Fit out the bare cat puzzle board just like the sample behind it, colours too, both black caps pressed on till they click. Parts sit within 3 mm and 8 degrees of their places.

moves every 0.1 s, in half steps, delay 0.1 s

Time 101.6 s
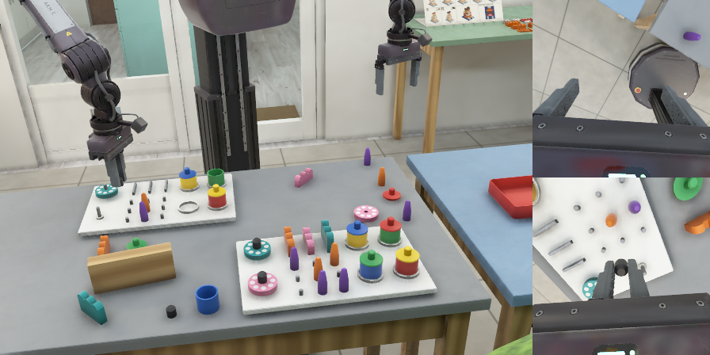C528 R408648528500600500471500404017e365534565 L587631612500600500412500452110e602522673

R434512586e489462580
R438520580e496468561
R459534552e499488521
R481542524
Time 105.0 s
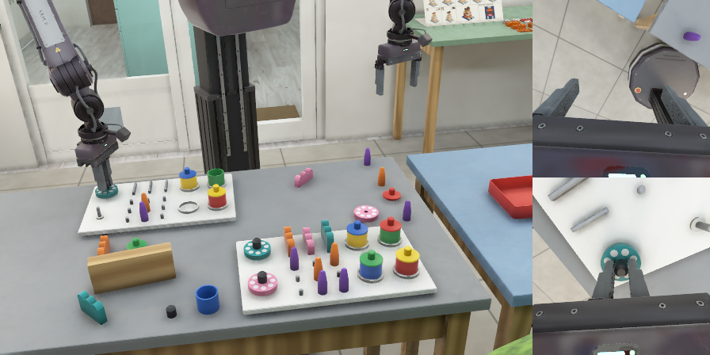C528 R393662547500600500471500404017e362529575 L587631611500600500412500452110e602522673

hold
R499498502500500500515
hold
hold
hold
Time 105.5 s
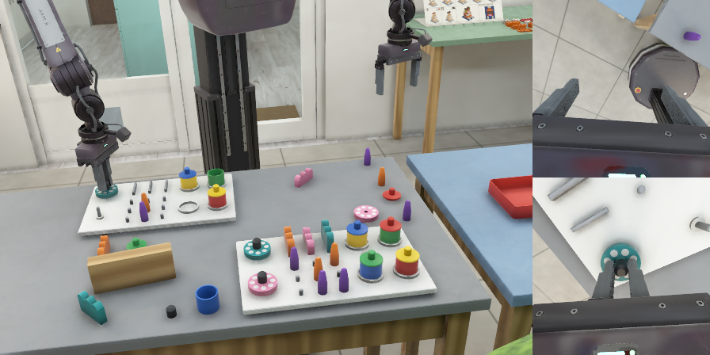C528 R393662547500600500471500404017e362529575 L587631612500600500412500452110e602522673

hold
hold
R501490503
R501476503
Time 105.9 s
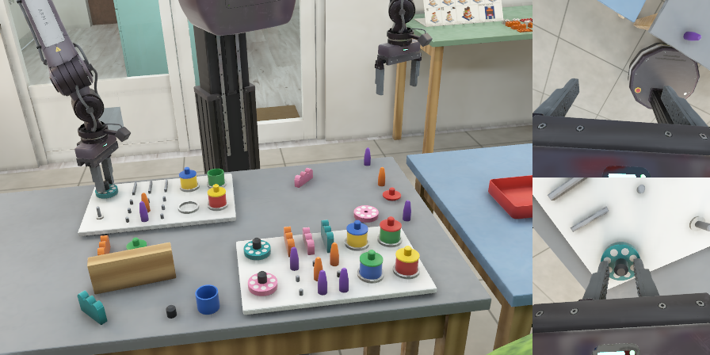C528 R393661547500600500471500404032e362529575 L587631612500600500412500452110e602522673

R499460502
R499446502
R501446503
R501456503
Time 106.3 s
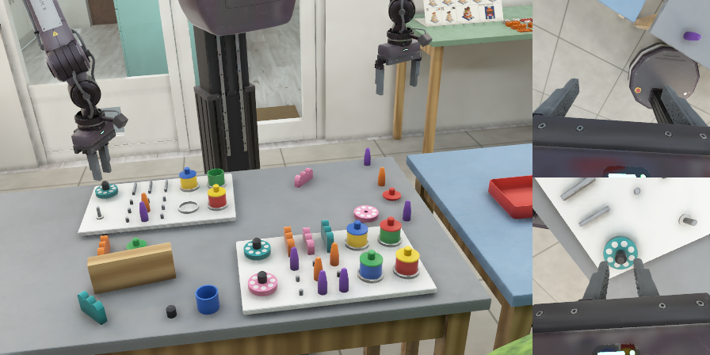C528 R393652547500600500471500404032e362525582 L587631612500600500412500452110e602522673

R500472500
hold
R499498502
hold
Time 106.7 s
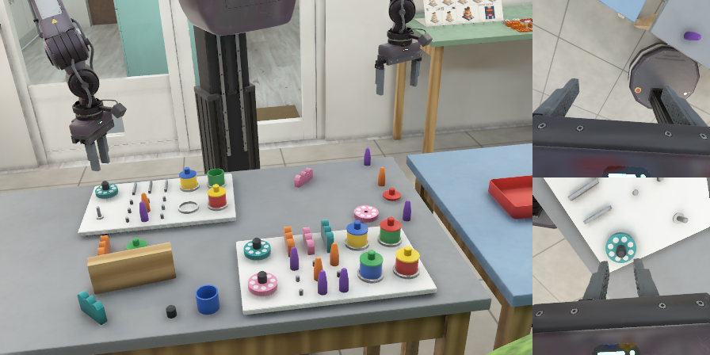C528 R393647547500600500471500404032e362522586 L587631612500600500412500452110e602522673

hold
hold
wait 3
B504497504
B513490515
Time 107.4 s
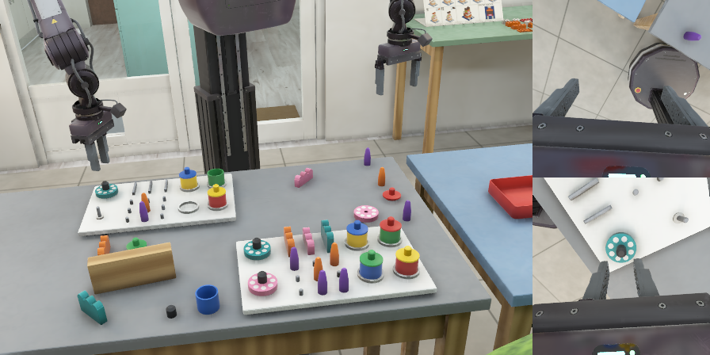C528 R393647547500600500471500404032e362522586 L587631612500600500412500452110e602522673

R498500499 B524482527
B529478532
B525481527
B514489514
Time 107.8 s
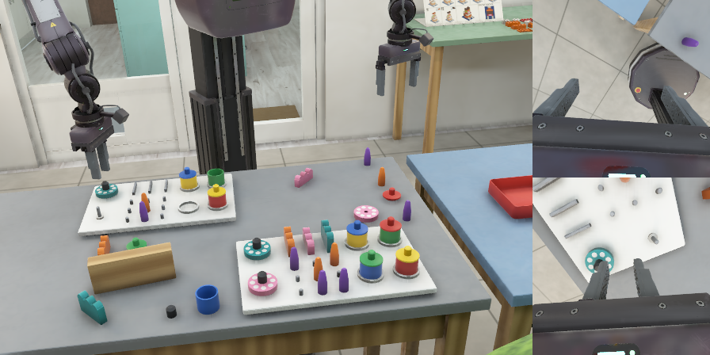C528 R398647531500600500478499402032e364522568 L587631609500600499416500446110e597522671

hold
hold
hold
hold
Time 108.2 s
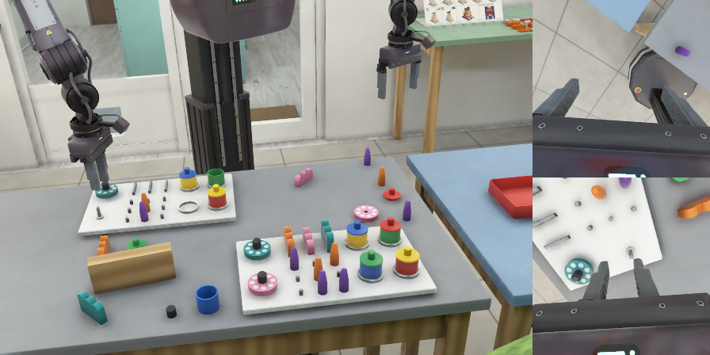C528 R399647524500600500480500402032e365521562 L587631606500600500417500444110e595520669

hold
hold
hold
hold
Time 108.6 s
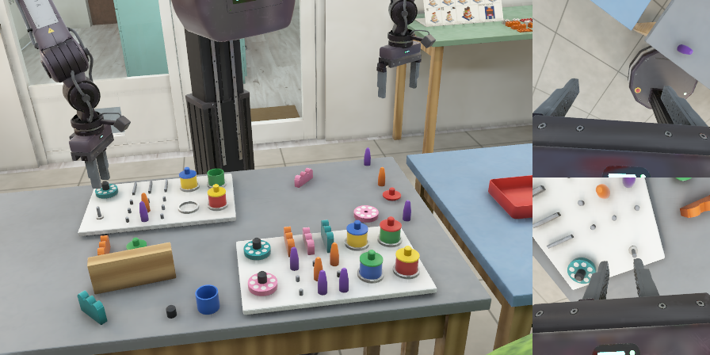C528 R400647524500600500480500402032e365522561 L587631607500600500417500444110e595522669

hold
R517498483500502500505
R536500456500502500513
R553500434500504500500
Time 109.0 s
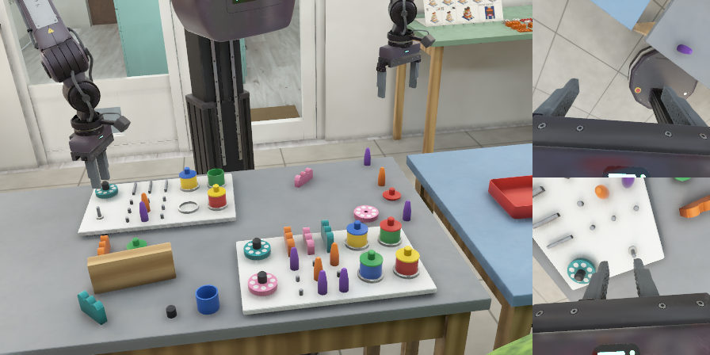C528 R401647523500600500480500402032e365522559 L587630607500600499417500444110e595522669

R563500421500506500519
R569500420500506500500
R569498420500506500508
R569498420500506500500
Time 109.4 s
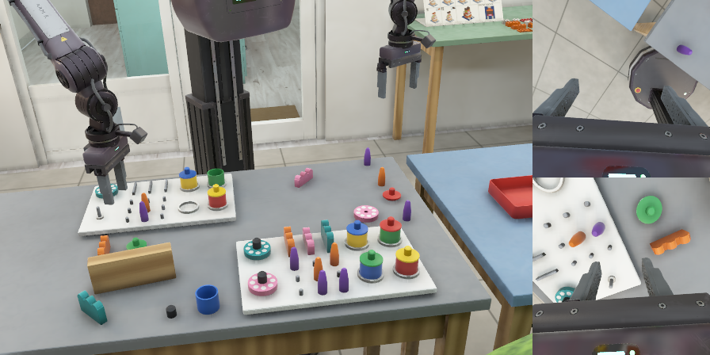C528 R414647506500600500476500403053e368531542 L587631607500600500417500444110e595522669

R570498418500506500500
R570498418498508499500
R569500420497508501500
R569500420499506502500
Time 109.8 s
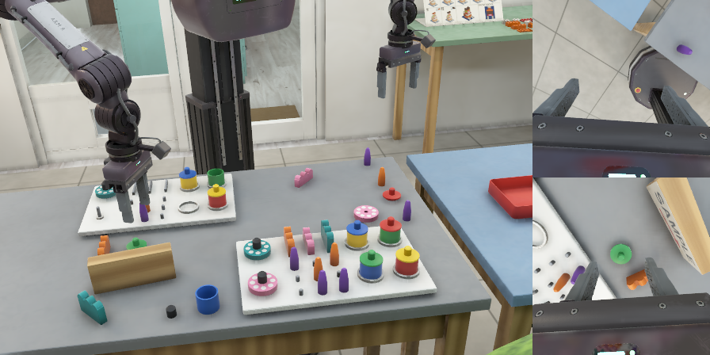C528 R430647488500600500471500404061e378539525 L587631607500600500417500444110e595522669

R570498418500506500500e572526431
R570498418500508500500e575518438
R568498417498508499500e583514440
R567502419498506499500e588518446
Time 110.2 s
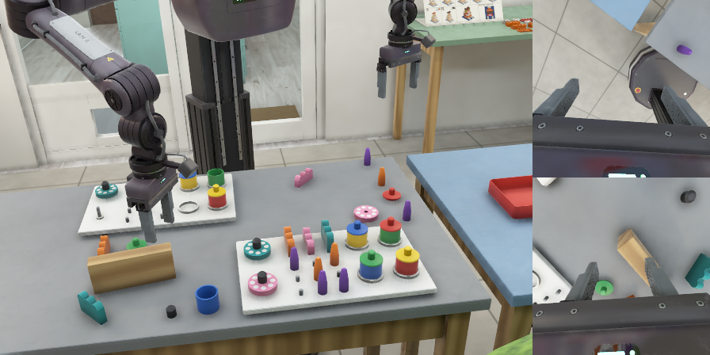C528 R445647470500600500466500406061e393545510 L587631607500600500417500444110e595521669

R567506419499506502500
R567516423499506502500
R562524428498506499500
R545532448
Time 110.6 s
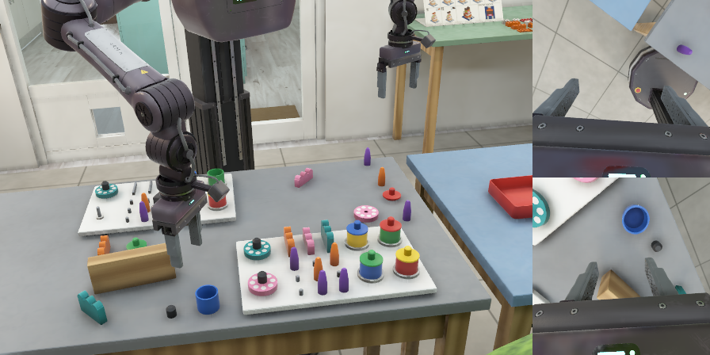C528 R460649451500600500461500408061e414549500 L587631607500600500417500444110e595521669

R525534470497502501500
R507522488
R498508499
hold
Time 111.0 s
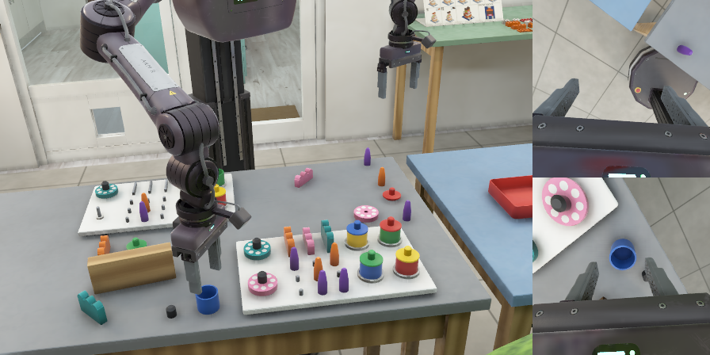C528 R468656443499600500459500409061e428554497 L587631607500600500417500444110e595521669

hold
hold
hold
R499524502501500498500
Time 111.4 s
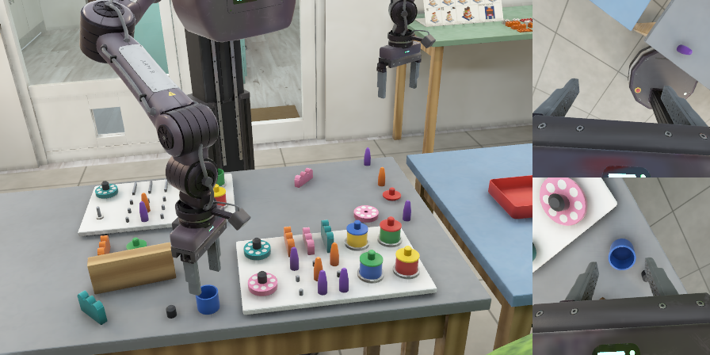C528 R467656443500600499459499409061e428554497 L587631607500600500417500444110e595521669

R497548501
R497554501
R500544500
R499526502
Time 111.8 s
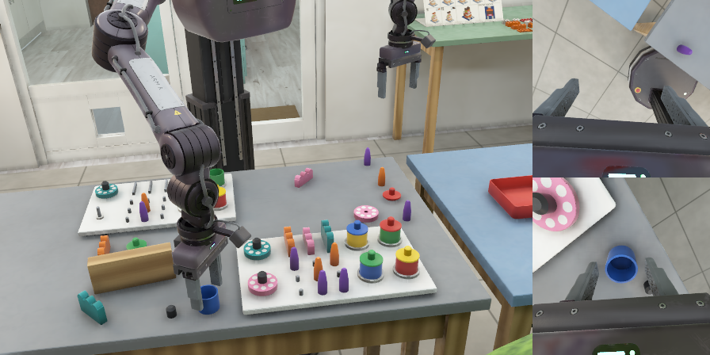C528 R467666443500600500459500409061e432559498 L587631607500600500417500444110e595521669

hold
hold
R496498502500500500460
R498498503500500500460
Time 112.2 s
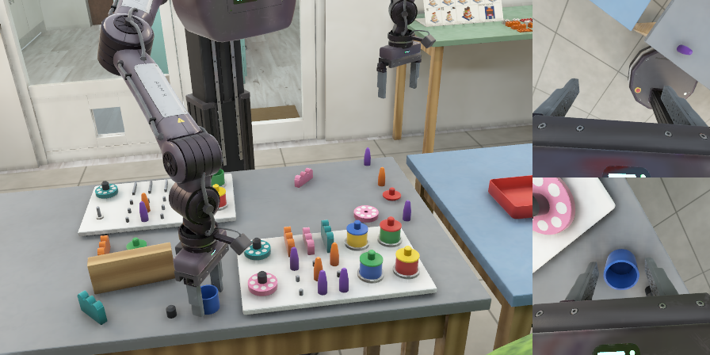C528 R467668443500600500459500409061e434561498 L587631607500600500417500444110e595521669

R498498503500500500460
hold
R499498502500500500460
R499498502500500500460
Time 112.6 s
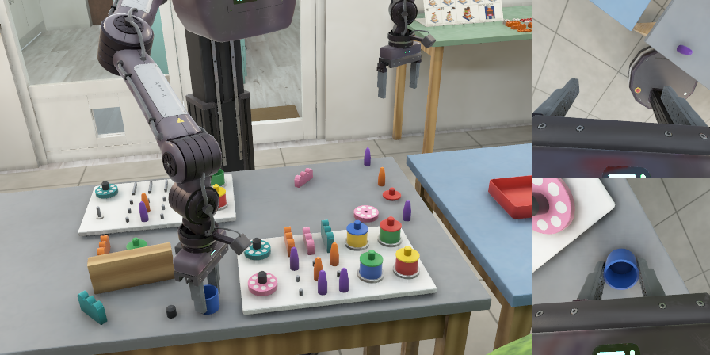C528 R467668443500600500459500409041e434561498 L587631607500600500417500444110e595521669

hold
hold
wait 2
R498472503
R497446510
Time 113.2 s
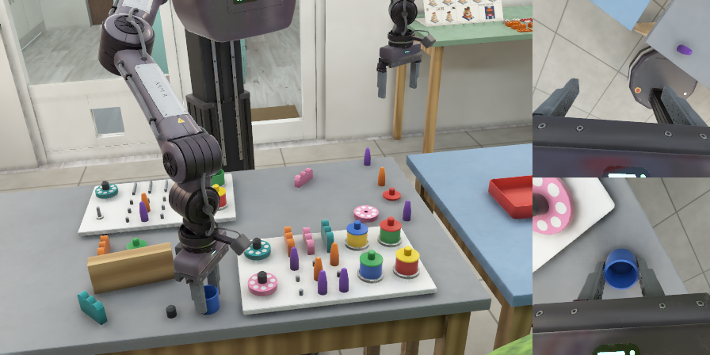C528 R467667443500600500459500409041e435561498 L587631607500600500417500444110e595521669

R492426528e440454495
R488420551
R481434575
R478454592
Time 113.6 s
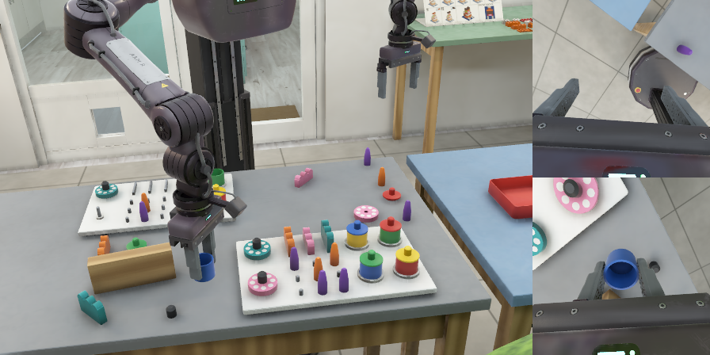C528 R466652450500600499459500409041e421552498 L587631607500600500417500444110e595521669

R475472599
R475484604
R477492605
R477498605
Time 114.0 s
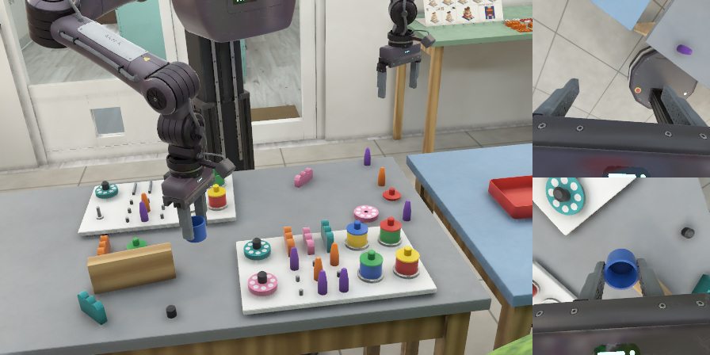C528 R460646472500600500459500409041e403548504 L587631607500600500417500444110e595521669

R474500606
R474500606
R474502606
R475504604
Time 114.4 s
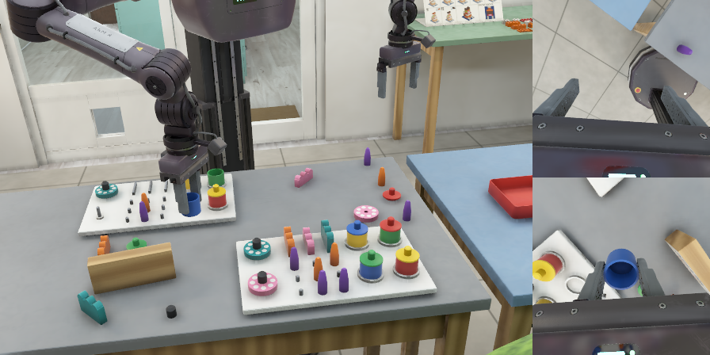C528 R455646495500600500459500409041e391546512 L587631607500600500417500444110e595521669

R476510602
R477518601
R477534593
R480548579
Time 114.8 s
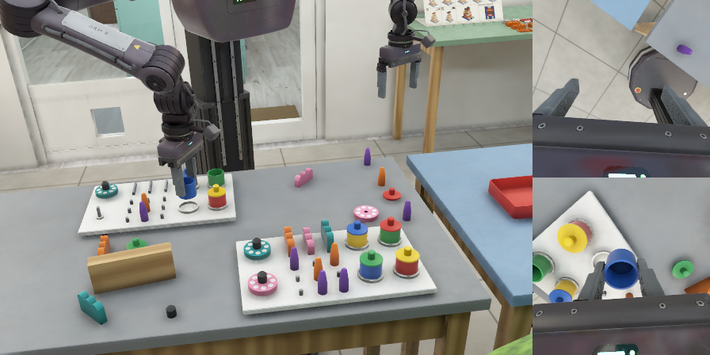C528 R450649517500600500459500409041e385545518 L587631607500600500417500444110e595521669

R487554548e510512492
R494550517
R499530502
hold
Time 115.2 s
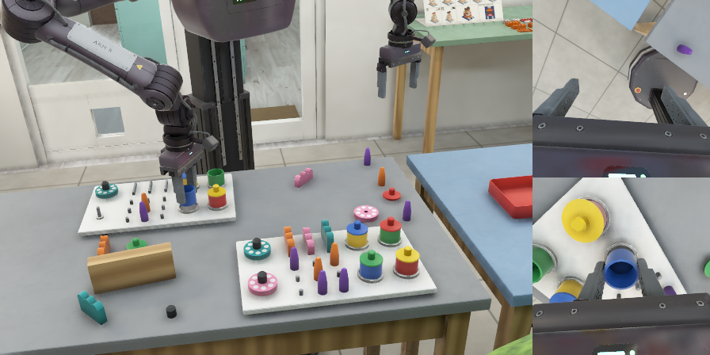C528 R448660526500600500459500409041e386548517 L587631607500600500417500444110e595522669

hold
hold
hold
hold
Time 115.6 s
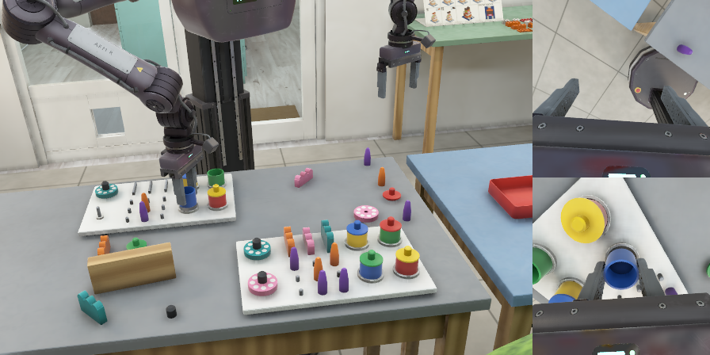C528 R448661526500600500459500409041e386548517 L587631607500600500417500444110e595521669

R499500497
hold
hold
R499498502
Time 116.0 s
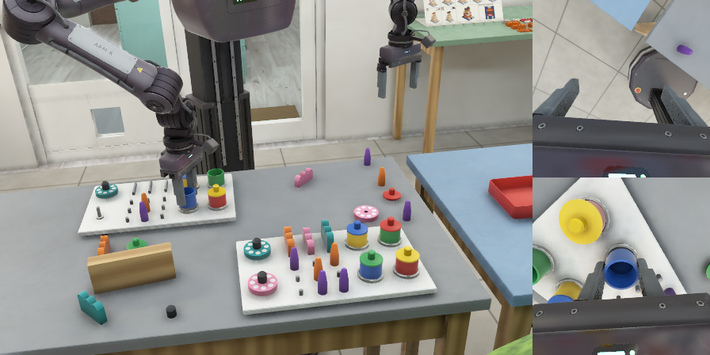C528 R448661525500600500459500409041e386548516 L587631607500600500417500444110e595521669

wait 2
R499502502
R499506502
R498506503
R497506501
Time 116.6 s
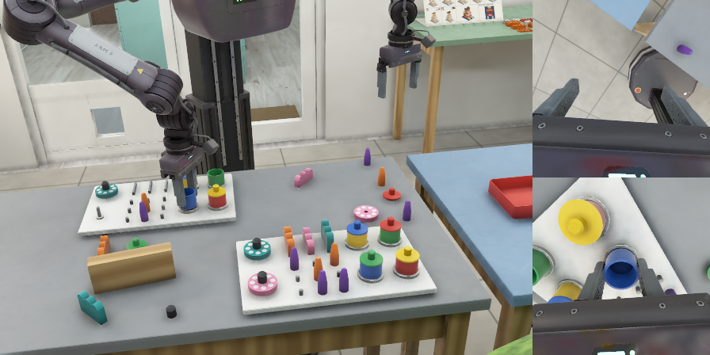C528 R448662525500600500459500409041e386548516 L587631607500600500417500444110e595521669

R497508501
R499508502
R499508502
R499506502
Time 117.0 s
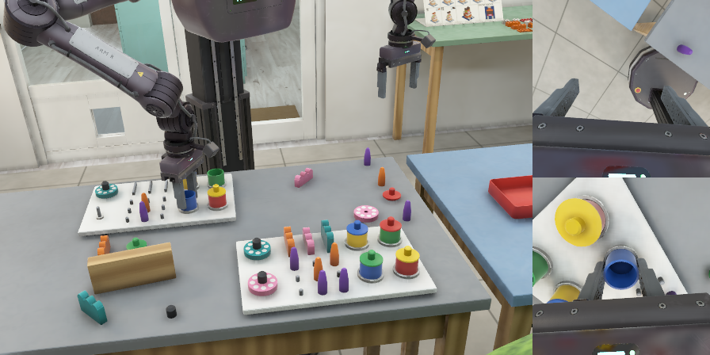C528 R448663525500600500459500409041e387549516 L587631607500600500417500444110e595521669

hold
hold
R499500502500502500515
hold
hold
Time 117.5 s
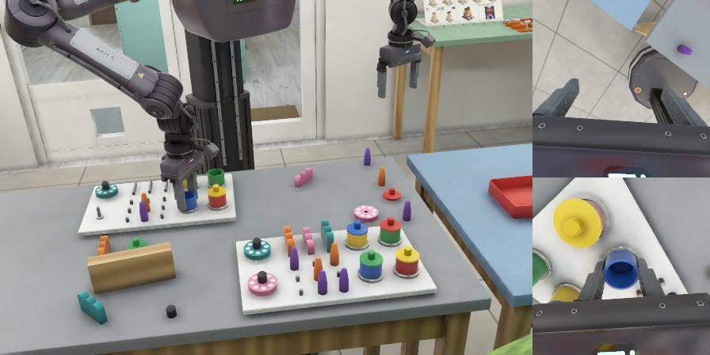C528 R448664526500600500459500409041e387550516 L587631607500600500417500444110e595521669

hold
hold
hold
R497486501
R497460501
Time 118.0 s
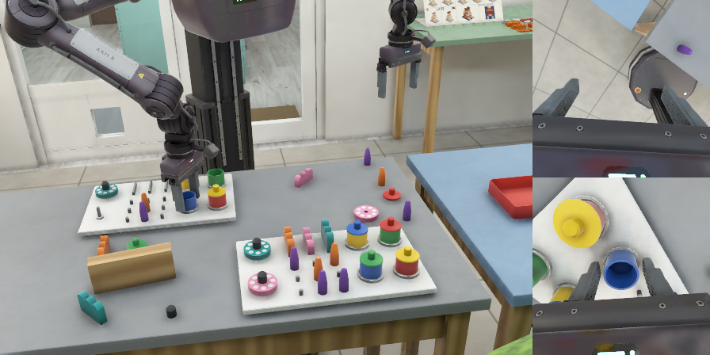C528 R448664526500600500458500409056e387550516 L587631607500600500417500444110e595521669

R494436494500500500494
R485422482
R468434460500500500479
R450462435
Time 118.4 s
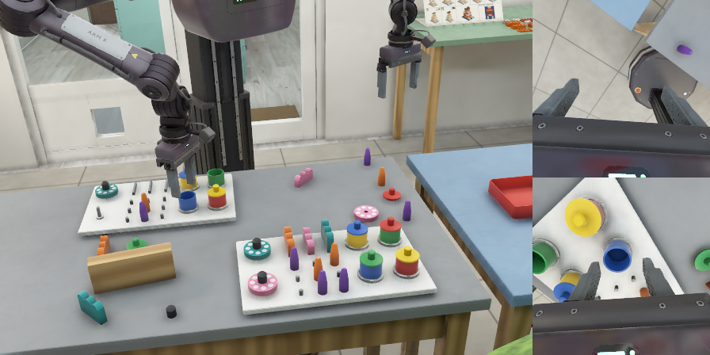C528 R446651524500600500459500409055e382544520 L587631607500600500417500444110e595521669

R437486418500500500493
R433498413
R437510415
R439522419
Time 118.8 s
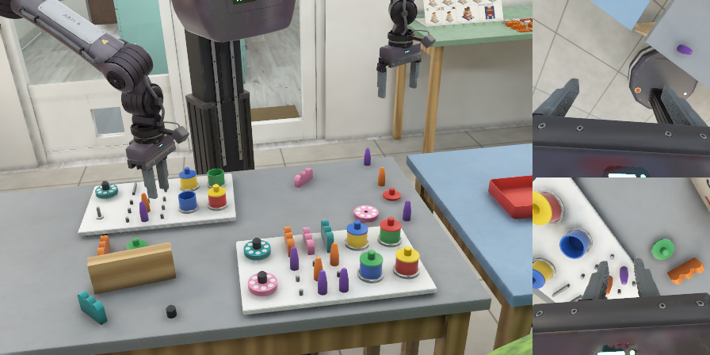C528 R434647507500600500459500409033e375537529 L587631607500600500417500444110e595522669

R450534435
R470542464
R485534486
R495514497
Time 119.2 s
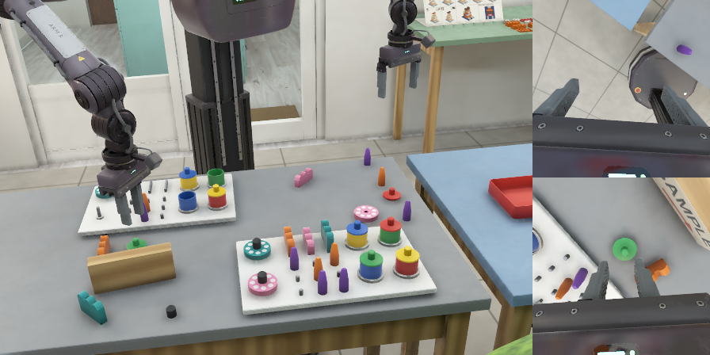C528 R424654493500600501459501409033e376538527 L587631607500600500417500444110e595521669

R499502502
hold
hold
hold
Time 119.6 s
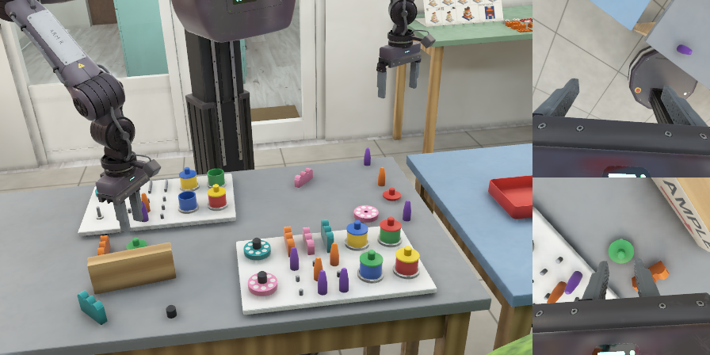C528 R423656492500600500459500409033e377539527 L587631607500600500417500444110e595521669

R499524502
R499548502
R501554503
R499546502
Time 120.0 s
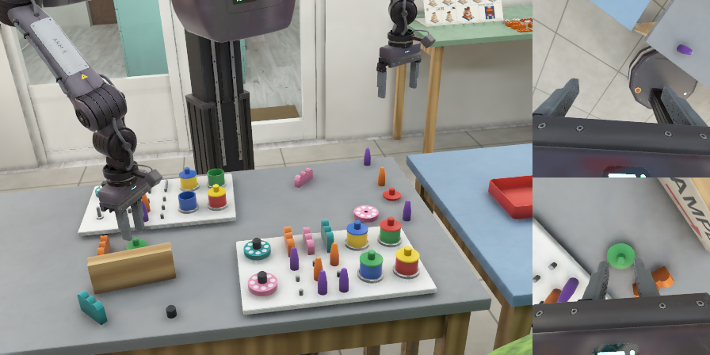C528 R423663492500600500459500409033e378541524 L587631607500600500417500444110e595521669

R499526502
hold
hold
R501498503500500500467
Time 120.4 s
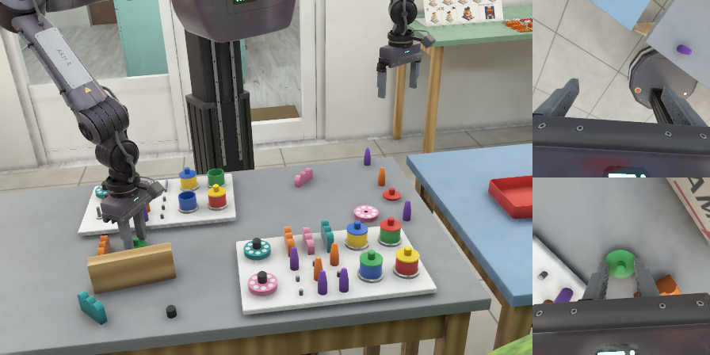C528 R423668492500600500459500409033e381544522 L587631607500600500417500444110e595521669

hold
hold
hold
R499498502
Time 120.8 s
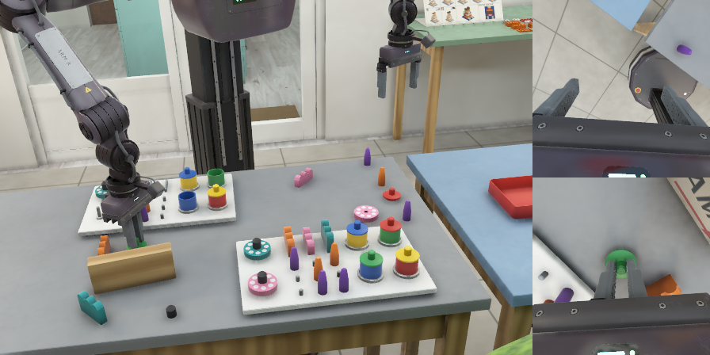C528 R423668492500600500459500409013e381544522 L587631607500600500417500444110e595521669

hold
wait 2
R499472502
R501444505
R512420519
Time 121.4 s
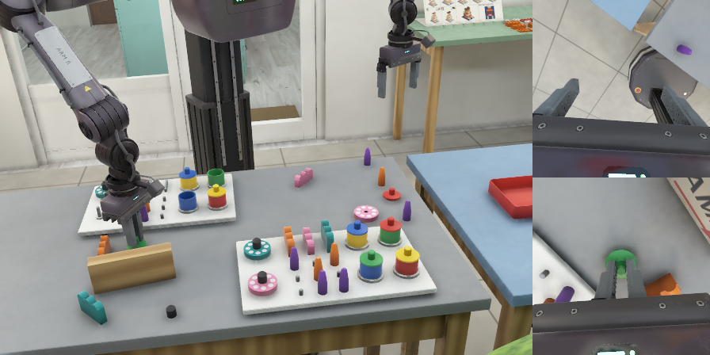C528 R423666492500600500459500409013e380543523 L587631607500600500417500444110e595521669

R523412535
R539428556
R552452576
R561476585
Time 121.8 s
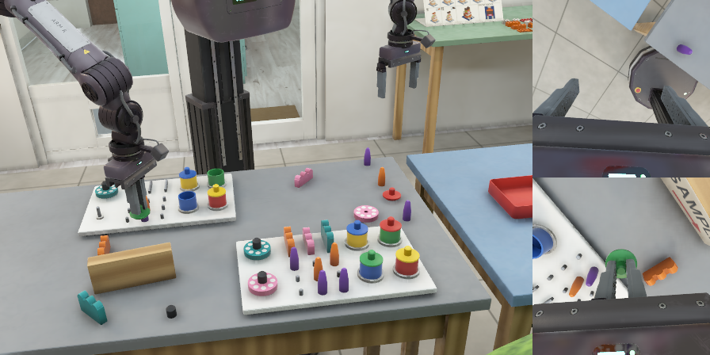C528 R428649500500600500459500409013e375537529 L587631607500600500417500444110e595521669

R564494587
R564508587
R558518582
R537532555e536530459
